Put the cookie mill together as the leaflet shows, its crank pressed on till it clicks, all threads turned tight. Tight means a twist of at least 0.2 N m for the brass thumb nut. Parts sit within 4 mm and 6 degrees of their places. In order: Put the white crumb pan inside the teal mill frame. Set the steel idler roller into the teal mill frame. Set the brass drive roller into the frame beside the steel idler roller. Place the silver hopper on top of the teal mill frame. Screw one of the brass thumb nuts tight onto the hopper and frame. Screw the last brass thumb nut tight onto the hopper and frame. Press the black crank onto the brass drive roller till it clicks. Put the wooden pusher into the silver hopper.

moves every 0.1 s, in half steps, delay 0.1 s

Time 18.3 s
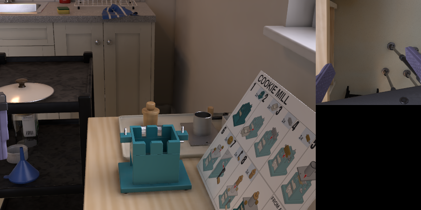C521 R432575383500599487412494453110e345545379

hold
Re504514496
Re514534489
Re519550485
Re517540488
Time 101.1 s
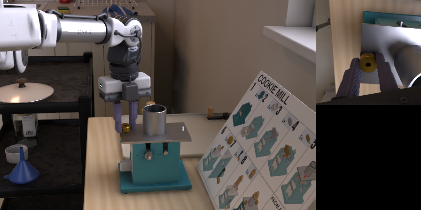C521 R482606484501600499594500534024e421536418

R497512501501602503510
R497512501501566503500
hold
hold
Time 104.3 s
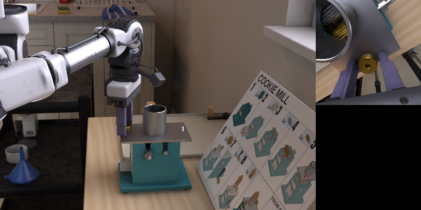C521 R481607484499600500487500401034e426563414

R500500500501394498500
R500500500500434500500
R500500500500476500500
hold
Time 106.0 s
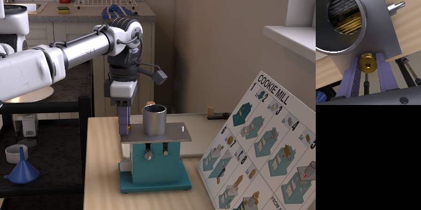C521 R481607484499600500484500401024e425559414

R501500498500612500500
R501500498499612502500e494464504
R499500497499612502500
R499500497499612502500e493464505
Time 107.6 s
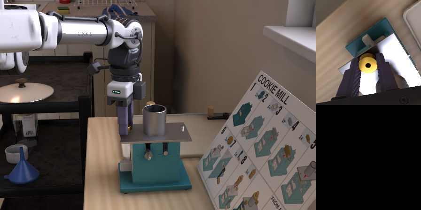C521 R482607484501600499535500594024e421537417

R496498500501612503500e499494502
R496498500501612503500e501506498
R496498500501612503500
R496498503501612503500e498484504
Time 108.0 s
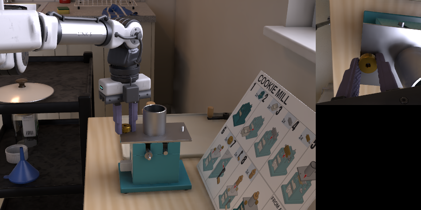C521 R482607483500600499593500537024e421537417

R496498503501604503510e501502498
R497498501502566501500
hold
hold
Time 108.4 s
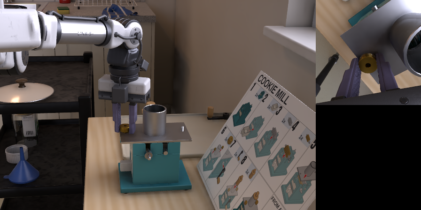C521 R482607483500600499597500477025e420536417

hold
hold
R500500500500492500500
R499500502500454500500
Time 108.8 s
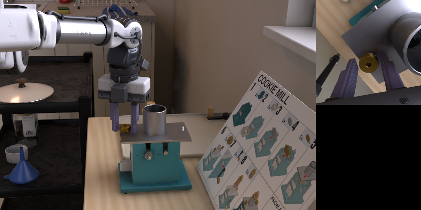C521 R481607484500600500598500478034e420536417

R499500502500412500500
R502500501500392500500
R500500500500388500500e507540490
R500502500500388500500
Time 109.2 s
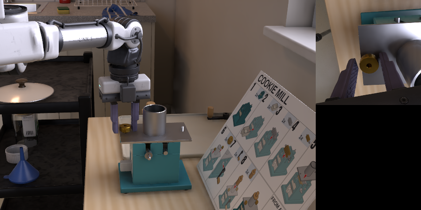C521 R481607484500600500591500540034e422543416

R500502500500388500500e508536493
R500500500500388500500
R500500500501386498500e505528498
R500500500501386498500
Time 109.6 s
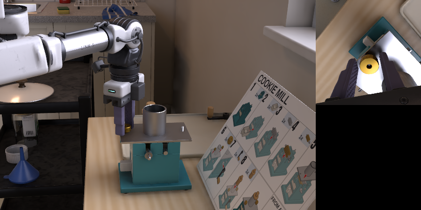C521 R481607484499600500531500595034e423551414

R500500500498388499500
R500500500498388499500e510530498
R500500500500388500500
R500500500500388500500e505524498
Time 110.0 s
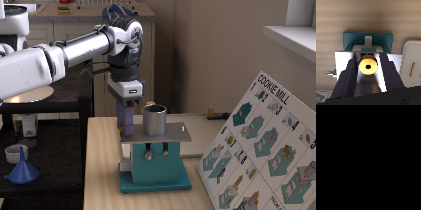C521 R481607484500600500450500587034e425558414

R500500500501388498500
R500500500500388500500e499502497
R500500500500388500500e499482502
R500500500500388500500
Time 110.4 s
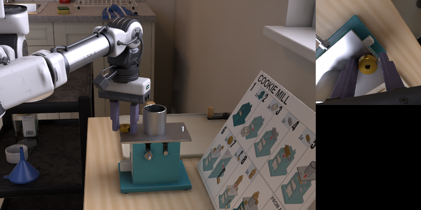C521 R481607484499600500402499521034e425562413

R500500500501388498500e501522498
R500500500501388498500e497488501
R500500500499388497500e496482500
R500500500501388498500
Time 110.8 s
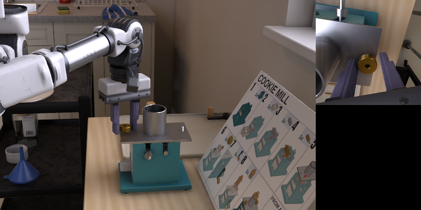C521 R481607484499600500419499442034e425561413

R500500500500388500500e504516500
R500500500500388500500e496484498
R500500500500386500500e498488499
R500500500501386498500e502512501
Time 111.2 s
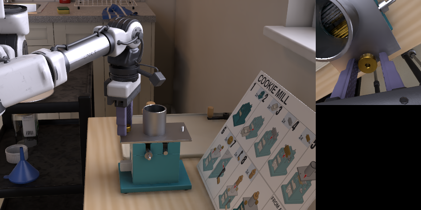C521 R481607484499600500489500401034e425561414

R500500500501396498500
R500500500501434498500
R500500500500476500500
R500500500
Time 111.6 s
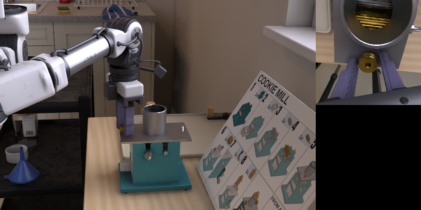C521 R481607484500600500548500412034e426565414

hold
hold
hold
R500500500500500500492
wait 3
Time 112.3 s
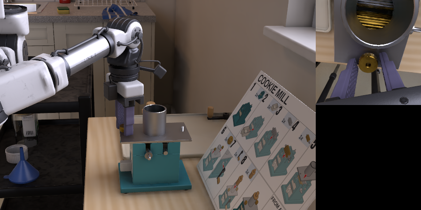C521 R481607484500600500548500412034e426565414

R500500500500500500492
hold
hold
hold
R500500500500524500492e499488502
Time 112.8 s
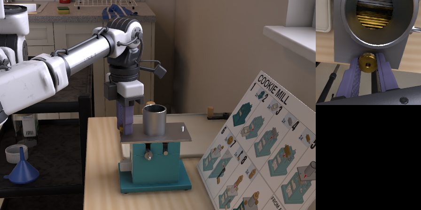C521 R481607484500600500548500412025e426565414

R500500500500570500500
R500500500500602500500e496474503
R500500500499610502500
R500500500499612502500e496470500
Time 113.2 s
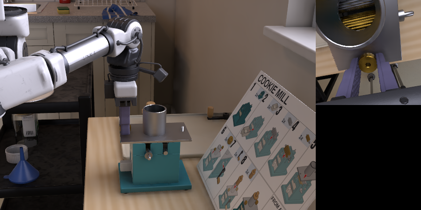C521 R481607484500600500506500400025e425562414

R501500498499612502500e493464501
R501500498500612500500
R499500497500614500500e493468505
R499500497499614502500
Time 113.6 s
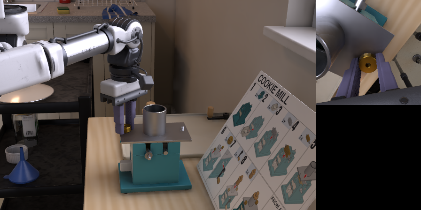C521 R481607484500600500431500428024e424555414

R499500497499612502500e491460504
R499500497499612502500
R497500496499612502500e492462507
R497500496499612502500
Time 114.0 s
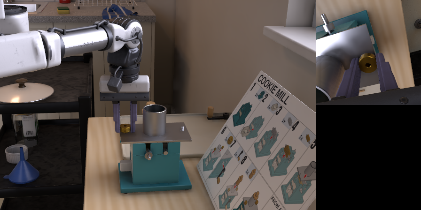C521 R482607484500600500400500504024e423548415

R497500496501612503500e493460510
R497500496501614503500
R496500496501614503500
R495500497501612503500e496492503
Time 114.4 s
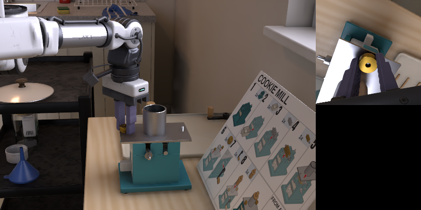C521 R482607484501600500436501577024e421540416

R495500497500612504500
R495500497501612503500e498492504
R494498499501612503500e498504499
R494498499501612503500
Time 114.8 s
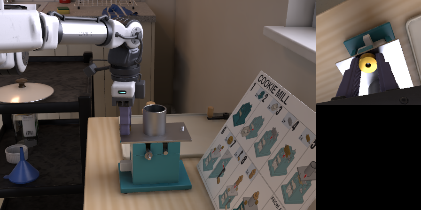C521 R482607484500600499514500599024e421537417

R496498500501612503500e500510496
R496498500501612503500
R496498500501612503500e497496501
R496498500501612503500e498500499
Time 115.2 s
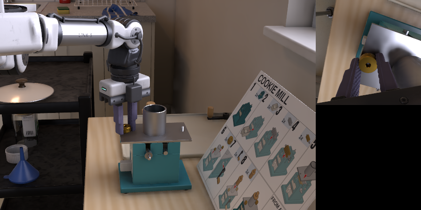C521 R482607484500600499583500556024e421537417

R497498501501612503500
R497498501501588503510
R497498501502544501500
hold
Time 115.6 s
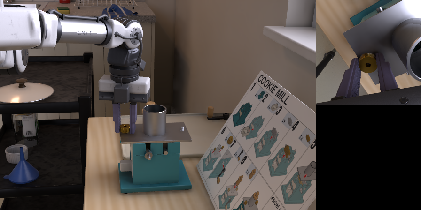C521 R482607484500600499599500483024e420535418

hold
hold
hold
R500500500500474500500
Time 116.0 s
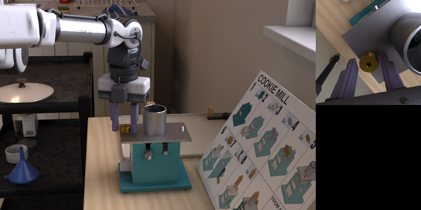C521 R481607484500600500597500478034e420535418

R500500500500430500500
R500500500500400500500e509534491
R502500501500390500500
R500500500499388497500e508538493
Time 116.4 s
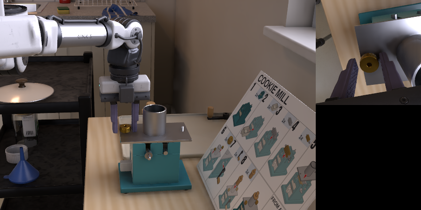C521 R481607484499600500595501531034e421540416

R500502500501386498500
R500500500500388500500e509532496
R500500500500388500500
R500500500498388499500
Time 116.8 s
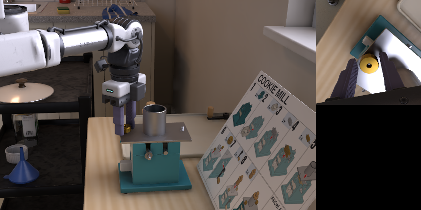C521 R481607484499600500540500591034e422548415

R500500500501388498500e506534496
R500500500500388500500
R500500500500388500500e506528496
R499500502501386498500
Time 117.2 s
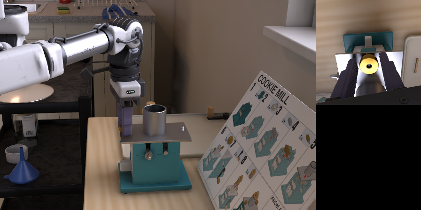C521 R481607484499600500459500591034e424555414

R500500500501388498500e504530497
R500502500498388499500
R500502500498388499500e508516502
R500500500500388500500e496488498
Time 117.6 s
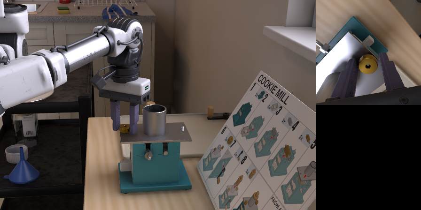C521 R481607484499600500405499530034e425562413

R500498500501388498500e496488500
R500498500501388498500
R500502500500388500500e501508498
R500500500500388500500e499480502
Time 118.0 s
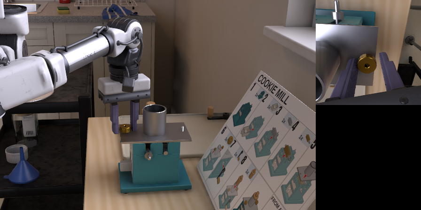C521 R481607484499600500413500450034e425563413

R500500500501386498500e499492502
R500500500501386498500
R500500500501388498500e496500498
R500500500501388498500e494486499
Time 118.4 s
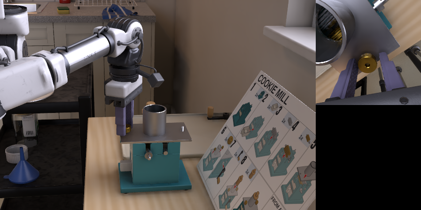C521 R481607484499600500480500402034e426563414

R498500499501388498500e499500502
R500500500500414500500
R502500501500458500500
R500500500500488500500
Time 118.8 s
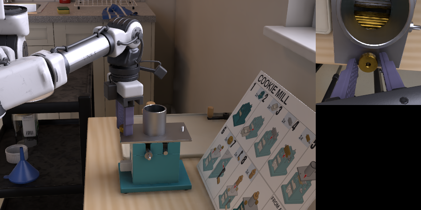C521 R481607484499600500547500412034e425563414

hold
R500500500
R500500500500502500492
hold
R500500500
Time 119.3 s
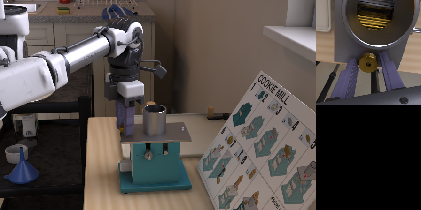C521 R481607484499600500549500413034e426563414

hold
R500500500500500500492
hold
hold
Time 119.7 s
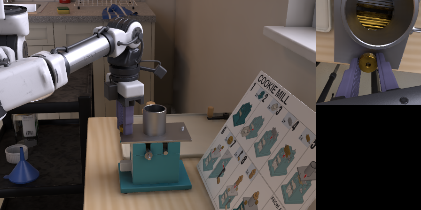C521 R481607484499600500548500412025e426563414

hold
R500500500500524500492
R500500500500568500500e494480499
R500500500500600500500
R500500500499612502500e496466503
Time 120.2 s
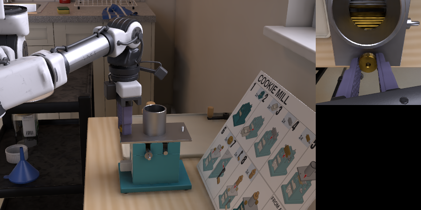C521 R481607484499600500527500404025e425561413

R500500500499614502500
R501500498499612502500e491468500
R501500498500612500500
R499500497499612502500e490466502
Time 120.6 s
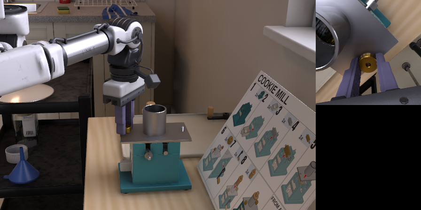C521 R481607484499600500447500415024e424555414

R499500497499612502500
R499500497499614502500e492458507
R499500497499614502500
R497500496498612504500
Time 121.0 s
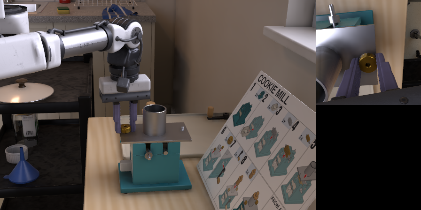C521 R482607484500600501402500483024e422548415

R497500496498612504500e495460509
R497500496499612502500
R497500496499612502500e494460512
R496500498500612504500e499490502
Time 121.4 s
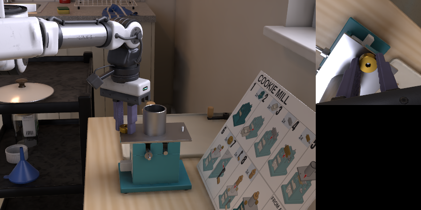C521 R482607484501600500421500561024e421540416

R496500498501614503500
R496500498501612503500e497494501
R496500498501612503500e498502499
R496498498501612503500
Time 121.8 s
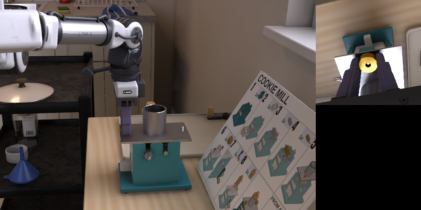C521 R482607484500600500493500600024e421537417

R496498500501612503500e499506497
R496498500501612503500
R496498500501612503500e500510496
R496498500501614503500e501508498
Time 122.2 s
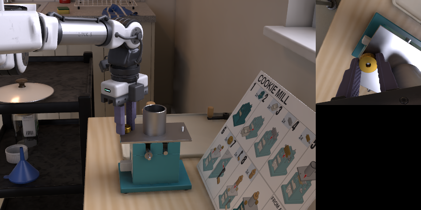C521 R482607484500600500569500572024e421537417

R496498500501614503500
R497498501501612503500
R497498501499586502510e498484504
R497498501499542502500
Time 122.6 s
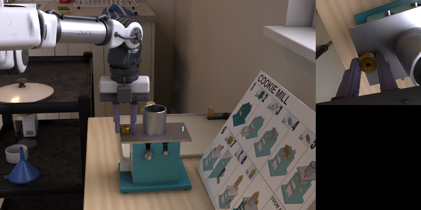C521 R482607484500600500600500497024e420535418

hold
hold
R497498501502500501500
R500500500
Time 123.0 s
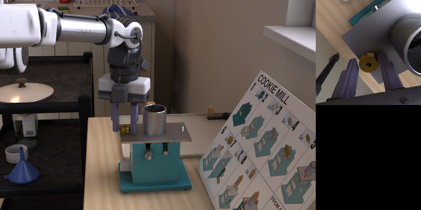C521 R481607484500600499598500478034e420534418

R502500501500474500500
R500500500500430500500
R500500500500400500500e508540488
R500500500500390500500
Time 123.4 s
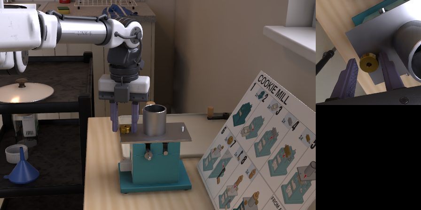C521 R481607484499600500600501501034e420538417

R500500500499388497500e508538493
R500502500501386498500
R500500500500386500500e509530496
R500500500500388500500
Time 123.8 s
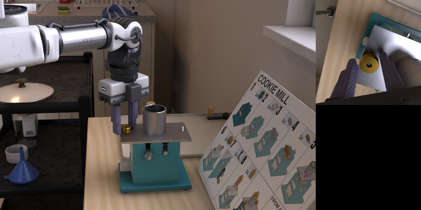C521 R481607484500600500566500575034e422547415

R500500500498388499500
R500500500501388498500e504534496
R500500500500388500500
R500500500500388500500e506528496
